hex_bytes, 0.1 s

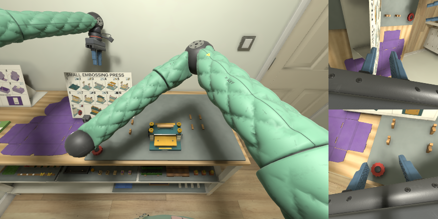R -326 527 337, -28 75 60, 90 0 43, 65. L -391 336 718, -7 88 -47, -16 -47 -87, 29. Base. Camera 674, 0 71 71, 100 0 0

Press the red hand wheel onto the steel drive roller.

78E77B8AE7F68427F56837BB78B8497E88447998AE800800800
